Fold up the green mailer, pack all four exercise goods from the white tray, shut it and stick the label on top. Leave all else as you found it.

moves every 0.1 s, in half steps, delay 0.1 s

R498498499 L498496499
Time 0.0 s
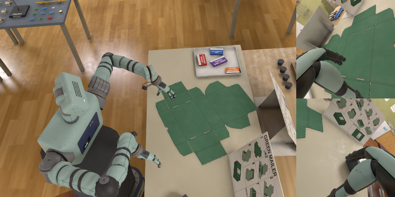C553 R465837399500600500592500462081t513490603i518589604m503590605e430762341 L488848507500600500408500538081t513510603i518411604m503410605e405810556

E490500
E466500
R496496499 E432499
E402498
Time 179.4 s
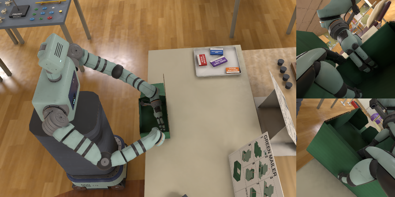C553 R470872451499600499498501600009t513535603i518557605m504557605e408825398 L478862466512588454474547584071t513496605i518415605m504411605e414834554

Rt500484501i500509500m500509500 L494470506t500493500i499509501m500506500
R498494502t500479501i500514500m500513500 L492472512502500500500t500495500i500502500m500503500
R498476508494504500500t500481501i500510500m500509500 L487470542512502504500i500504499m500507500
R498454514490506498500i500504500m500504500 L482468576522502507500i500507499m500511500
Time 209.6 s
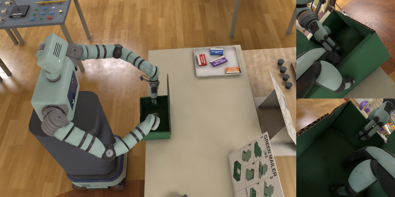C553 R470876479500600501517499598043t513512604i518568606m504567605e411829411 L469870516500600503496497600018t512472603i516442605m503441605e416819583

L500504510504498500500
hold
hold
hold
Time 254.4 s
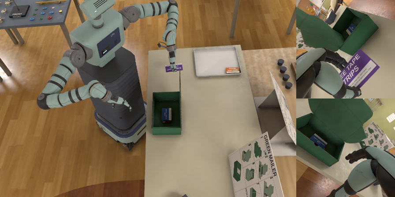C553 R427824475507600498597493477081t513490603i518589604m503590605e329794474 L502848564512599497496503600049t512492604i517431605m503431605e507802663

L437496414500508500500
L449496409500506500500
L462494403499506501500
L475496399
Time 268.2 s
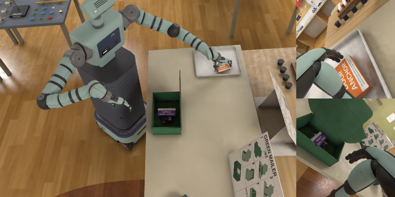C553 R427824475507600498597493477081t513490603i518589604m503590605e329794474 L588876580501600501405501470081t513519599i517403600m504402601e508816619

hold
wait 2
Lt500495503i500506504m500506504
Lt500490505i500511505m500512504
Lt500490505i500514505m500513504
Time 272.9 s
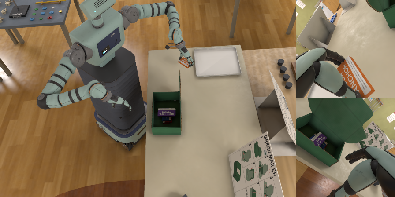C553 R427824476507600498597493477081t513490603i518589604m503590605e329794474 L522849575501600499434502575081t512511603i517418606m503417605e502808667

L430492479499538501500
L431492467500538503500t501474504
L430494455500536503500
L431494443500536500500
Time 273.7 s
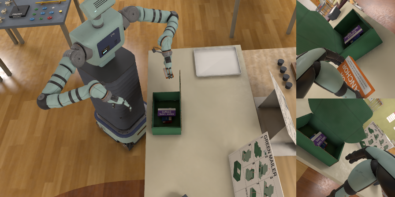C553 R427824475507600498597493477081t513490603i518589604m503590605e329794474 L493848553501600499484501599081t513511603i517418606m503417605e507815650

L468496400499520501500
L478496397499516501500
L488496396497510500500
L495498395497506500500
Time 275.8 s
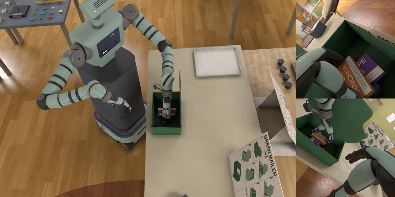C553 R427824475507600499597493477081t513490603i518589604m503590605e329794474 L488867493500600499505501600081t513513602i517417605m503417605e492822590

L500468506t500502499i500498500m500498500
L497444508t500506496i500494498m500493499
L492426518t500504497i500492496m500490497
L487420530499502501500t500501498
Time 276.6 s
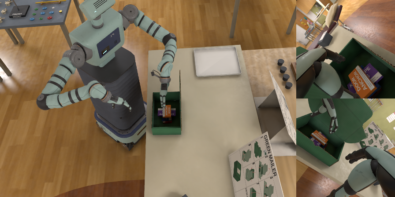C553 R427824475507600499597493477081t513490603i518589604m503590605e329794474 L484846503498600492512509599081t514516600i517409604m503405602e501818601

L490490567481526509500e507532577
L490492567478526509500t500501500
L492492569478524509500t499500500i501497498
L492492569480524507500
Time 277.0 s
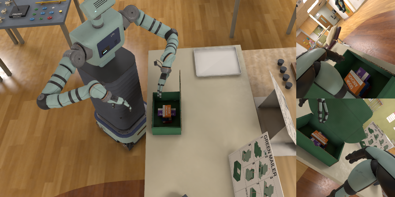C553 R427824475507600499597493477081t513490603i518589604m503590605e329794474 L482843517490597477529525592081t514516600i517408603m503405602e503825618

L492490569478526509500
L492490569480526510500
L490492567480526510500
L491492562480524507500
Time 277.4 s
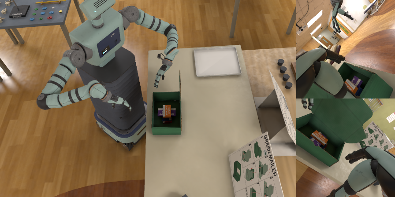C553 R427824475507600499597493477081t513490603i518589604m503590605e329794474 L480841532479591464543541580081t513515601i518409603m503405602e502829635

L496494538488514505500
L499498514
L500500503499502501500
hold
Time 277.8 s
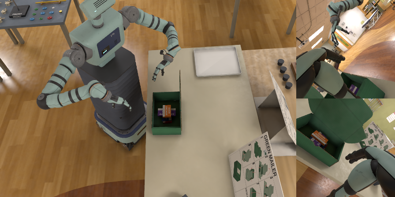C553 R427824476507600498597493477081t513490603i518589604m503590605e329794474 L478840540472587459550550571081t513515600i518409603m503405602e499831643

hold
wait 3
L500498503i500497498
Li500497498
Li500497498
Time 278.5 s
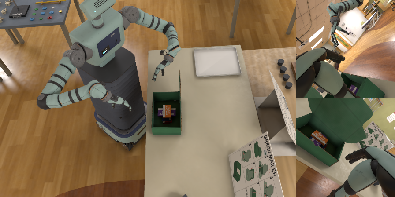C553 R427824475507600498597493477081t513490603i518589604m503590605e329794474 L479840540471586459550551570081t513515600i518409603m503405602e499831643

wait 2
B501498502
B502492508
B504482517
L496498495 B507473526
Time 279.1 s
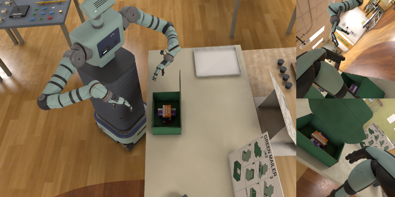C553 R429824475507600498598493479081t513490603i518589604m503590605e329794472 L479840540472586458549551571081t513515600i518409603m503405602e498831643

B509465535
B512457542
B514450549
B515445554
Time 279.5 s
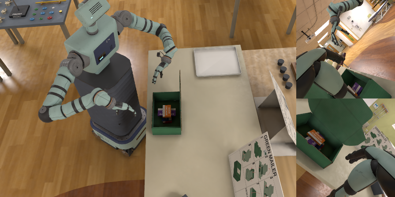C553 R435824464507600499599493490081t513490603i518589604m503590605e336794452 L477840534477586455541551576081t513515600i518409603m503405602e486832639

B517441558
B519438561
B519436564
B519435564
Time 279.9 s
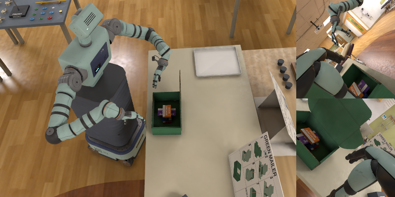C553 R447824449507600501599493509081t513490603i518589604m503590605e352794421 L476840526486586451526551582081t513515600i518409603m503405602e466832632

Li500497498 B518436562
Li500497498 B518439560
Li500497498 B517443557
B515448551
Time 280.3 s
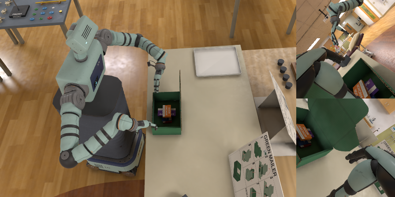C553 R463824435507600502596493527081t513490603i518589604m503590605e375794390 L477840517495586450510550586081t513515600i518409603m503405602e446832619

B512454545
L497498507500500500500 B510461538
B508469530
L496496504 B506478522
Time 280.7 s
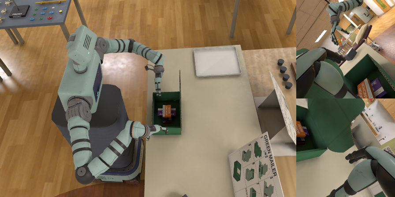C553 R476824428506600503591493540081t513490603i518589604m503590605e396794370 L478840511502587450498550587081t513515600i518409603m503405602e433831608

B504487513
hold
hold
hold
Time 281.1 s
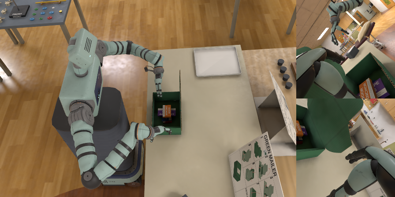C553 R479824427506600503590493543081t513490603i518589604m503590605e404794365 L479840510503586450495550586081t513515600i518409603m503405602e430831604

hold
hold
L500498498
hold
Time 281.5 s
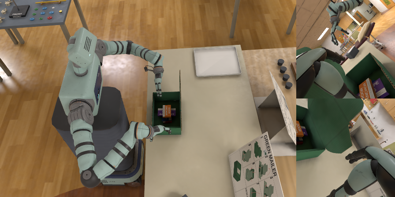C553 R479824427506600503590493543081t513490603i518589604m503590605e403794365 L479840510503586450495550586081t513515600i518409603m503405602e430831603

hold
R500472534498504502500 L504506496t500499501i500499500m500501501
R505450564498506504500 L511514487t500494503i500509502m500507503
R510442572498506506500 L517518485t500488504i500514502m500512503
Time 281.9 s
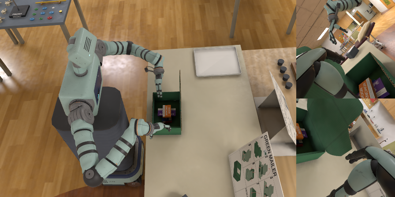C553 R479821432505600502591494541081t513490603i518589604m503590605e406793366 L480842509503586450495550586081t513515601i518408603m503405603e431832603

R508442574498506506500 L517518485t500488503i500512502m500512502
R506442574498506504500 L515516485t500490501i500509500m500511500
R504440572498508504500 L513514483t499495501i500510500m500512500
R504440572498508504500 L511516483i500511500m500512500
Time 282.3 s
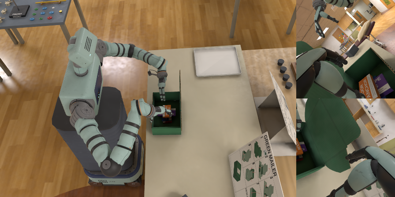C553 R481809448501600500593499536081t513490603i518589604m503590605e426787374 L484846505503586450495550586069t513502604i517423605m503419605e433834598

R506442572498506504500 L511518483t500496500i500512500m500512500
R512444573498506506500e570458569 L511516483t500490500i500512500m500512500
R522448573498508506500 L511516481t500490500i500512500m500512500
R539462566500508502500 L511518481t500489500i500512500m500512500
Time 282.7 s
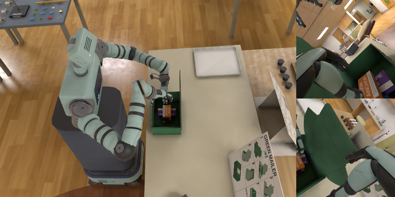C553 R484797464496600498595505531081t513490603i518589604m503590605e442777388 L487851501503586450495550586048t513496605i517438605m503434605e435836593

R555476559500508500500 L509518482t500490500i500511500m500512500
R567488551500510500500 L507518480t500490500i500506500m500511500
R574496546502510500500 L507518480t500489500i500504500m500505500
R576498544502510498500 L507518482t500488500m500504500
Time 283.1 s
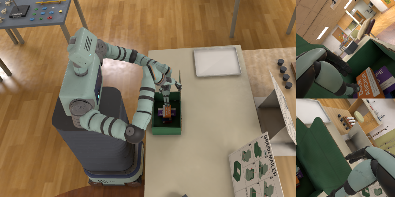C553 R497792477493600498597507524081t513490603i518589604m503590605e453771404 L489855497503586450495550586024t513485605i517449606m503448605e436838588

R576500542500510498500e530516573 L505518486t500488500
R574500542500510498500 L501514490t501492498i500506498m500504499
R574502542502508498500 L500512496t500498500i500500499m500501500
R568512537502508498500 L498512498t500498500i500499500
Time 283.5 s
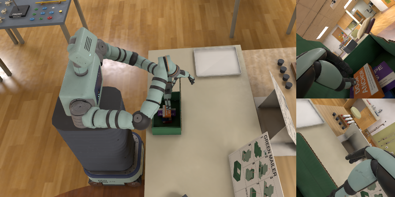C553 R514793487492600498598508516081t513490603i518589604m503590605e460772421 L491860494503586450495550586008t513472604i517452605m503451605e437840584

R555526527502506496500 L498512498i500497501
R535546512502504496500 L498512498
R516556501 L498512498
R506536496
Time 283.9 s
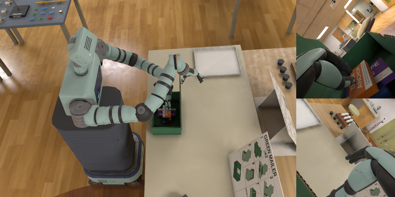C553 R525799493492600499599508512081t513485602i518589604m503590605e462775433 L491863494503586449495551586006t513469604i518450605m503451605e436841583

R502524494t499509504 L498506498
Rt499515506 Lt500505501
Rt499518507
Rt499522509 L500504496t501507502
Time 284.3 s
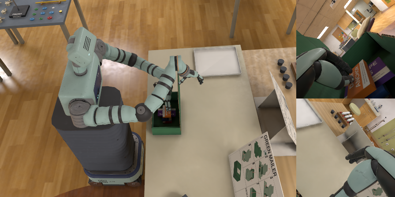C553 R525802493491600499599509512081t514475597i518589604m503590605e462777434 L491863495503586450495551586003t512466603i517450605m503451605e436841583

Rt499526509 L500508496t501509502
Rt499528509 L500512496
Rt499530509 L500514496t501511503
Rt499531509 L500514496t501513504
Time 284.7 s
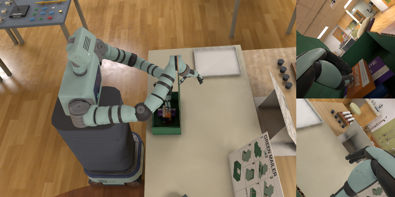C553 R524801493490599499599510512081t513479599i518589604m503590605e462777434 L491864495504586449495551586002t513465602i517450605m503451605e436841583

Rt500532508 L500514494t501515504
Rt500533508 Lt501517505
Lt501519505
Lt501520505
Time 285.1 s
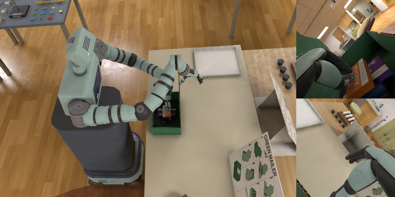C553 R524801493489599499599511512081t512483600i518589604m503590605e462776434 L491864495504586449495551586001t513464602i517450605m503451605e436841583

R502522492 Lt501522505
R474526493 L500518494t501523504
R442532495 Lt501524504
R426536494t501529506 Lt501526504
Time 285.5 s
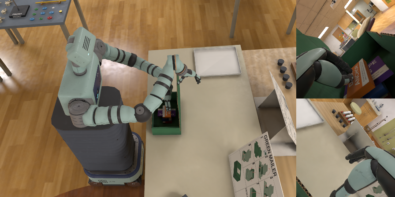C553 R519801494489599499599511512081t512484600i518589604m503590605e462776432 L491864495504586449495551586001t513464603i517450605m503451605e436841583

R426538494 Lt501528504
R428540496 L502520494t501529504
R430540498501498490500 Lt502530504
R430538500501498488500 Lt501531504
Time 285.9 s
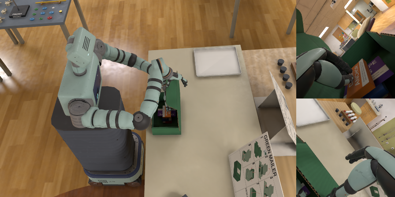C553 R502806494492600499599508512079t512498605i518589604m503590605e461778423 L491864495504586449495551586002t513465603i517450605m503451605e436842582

R428540500501500488500t502510501 Lt501533504
R428544500503500486500t502503500e495524480 L496518494t500534503
R434550499503498484500t503497500 Lt499535503
R450562499503500478500t503493500 L498520496t499535502
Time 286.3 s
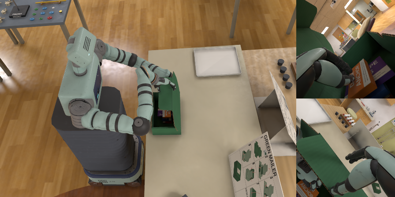C553 R487815494502600500599498512069t511508606i518589604m503590605e460780417 L491863494503586449495551586003t514466604i517450605m503451605e436841583

R470570498505500474500t503490499 Lt499535502
R504566496505498476500t503489498 L498520498t499535501
R536552496503500482500t502488498 L498518498
R558518495502500496500t502489497
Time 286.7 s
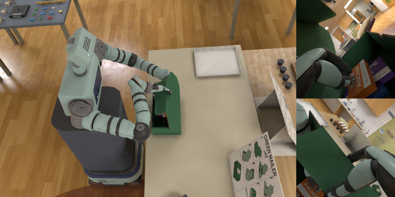C553 R484828494520598502597480512079t514498605i518589604m503590605e459790416 L491863494503586449495551586005t513468603i517450605m503451605e436841583

R572484494498500508500t501492498 Lt500533502
R574466494499500512500t500496498
R574462496499500516500
R578470496499500520500t498502501
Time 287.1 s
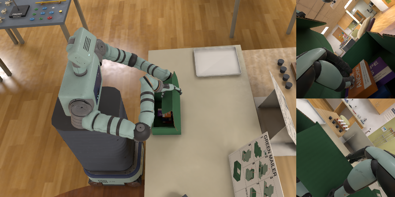C553 R499825494513599501598487512081t516485601i518589604m503590605e459790416 L491863494503586449495551586006t513469603i517450605m503451605e436841583

R580478496497498522500t497504502
R584488496497498524500t497506502
R586498494497500526500t496506502
R586508494497500524500t496507502
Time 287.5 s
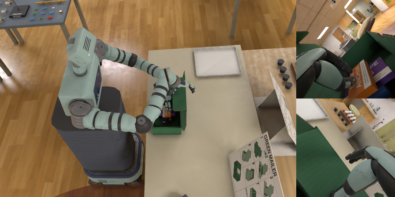C553 R517821493493600499599507513081t515485602i518589604m503590605e461785423 L491863494503586449495551586006t513469602i517450605m503451605e436841583

R578514496497500522500t496508502
R546512496499500512500
R514506497t498508503 Lt499532503
R502504498500500498500t499508503 L498518500t499532503
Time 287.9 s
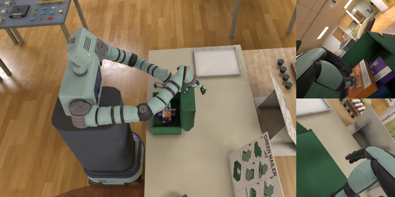C553 R529822492478598498597522512081t512487602i518589604m503590605e463784439 L491863494503586449495551586006t514469602i517450605m503451605e436841583

Lt499531503
Rt499508502 Lt499530503
R498502498500500496500
R478490499500500492500t500507502
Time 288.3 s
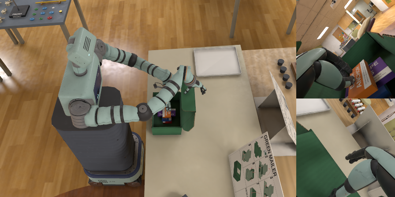C553 R529822492479598498597521512081t512489603i518589604m503590605e463784439 L491863494503586449495551586006t513469603i517450605m503451605e436841583

R454476500501500488500
R444466499501500484500t501505502
R446458499501500484500t500504501
R454448500503500486500t501502501
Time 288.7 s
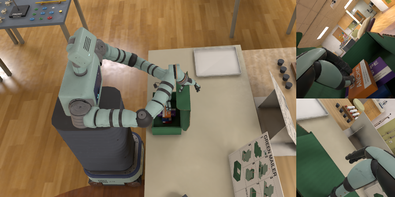C553 R520816493489599498599511512081t512493604i518589604m503590605e462783430 L491863494503586449495551586005t514468603i517450605m503451605e436841583

R464442502501500488500t501500500
R478462501500500492500t501496499
R492486498t501495499 Lt498531502
hold
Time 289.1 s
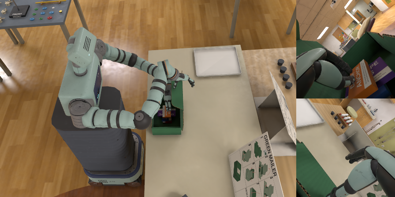C553 R513807493497600499599503512081t512493604i518589604m503590605e461777424 L491863494503586449495551586005t514468603i517450605m503451605e436841583

Lt498532502
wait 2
R500500500
R502500500
R502500500
hold
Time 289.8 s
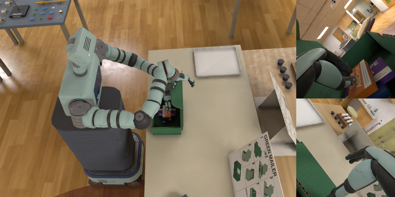C553 R514807493497600499599503512081t513490603i518589604m503590605e461777424 L491863494503586449495551586006t514468603i517450605m503451605e436841583

Lt497532502
hold
R499496482502494500500t500507501i500495501m500494500
R495488450502484500500t500512501i500489501m500488500 Lt497532502
R494482428502478498500t500512501i500488500m500487500
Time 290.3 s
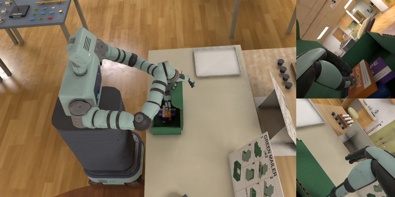C553 R513806490497600500599503516081t513492604i518586605m503587605e461777422 L491863494503586449495551586005t513468603i517450605m503451605e436841583

R494482422502478498500i500489500m500487501
R492482424500478500500t500507500i500489500m500488500 L498520500
R494482426500476500500t500505499i500487500m500488500
R496484428500476498500i500488500m500488500
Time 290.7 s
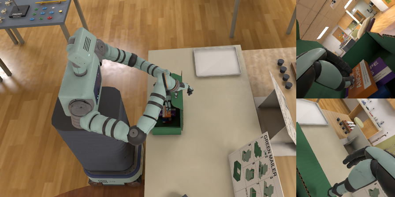C553 R512802473499600500594501533054t513505606i518571606m503571605e455780406 L491863494503586449495551586006t513469603i517450605m503451605e436841583

R496490428502476498500t500506499i500488500m500488500 L500518500
R499500436502474500500t500510500i500488500m500488500 Lt498531503
R505512450502474500500t500511500i500488500m500488500
R510522459502474498500t500511500i500494500m500495500
